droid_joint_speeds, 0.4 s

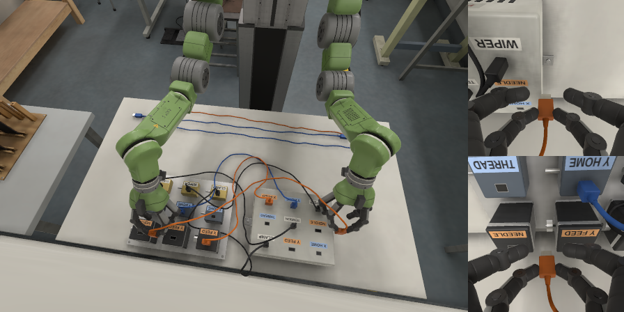R joints 7 45 8 54 156 93 56, 782 -263 938, 50 -1 -87, 1 100 -1, 35, tips 18 -26 131, 18 26 131, -18 17 147, -18 -15 146. L joints 5 22 23 73 148 106 51, 702 254 925, 50 0 -87, 1 100 1, 36, tips 18 26 130, 18 -26 131, -18 -16 146, -18 16 147. Torso joints 700. Base. Camera 864 -11 1580, -46 -9 -89, -13 99 -3

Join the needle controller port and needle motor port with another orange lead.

[-0.07, -0.02, 0.03, 0.03, -0.08, 0.04, 0.04, 0.72, 0.000, 0.000, 0.000, 0.000, 0.000, 0.000, 0.000, 0.000, 0.000, 0.000, 0.000, 0.000, 0.08, 0.01, -0.02, -0.02, 0.08, -0.03, -0.04, 0.71, 0.000, 0.000, 0.000, 0.000, 0.000, 0.000, 0.000, 0.000, 0.000, 0.000, 0.000, 0.000, 0.000, 0.000, -0.121, -0.005]
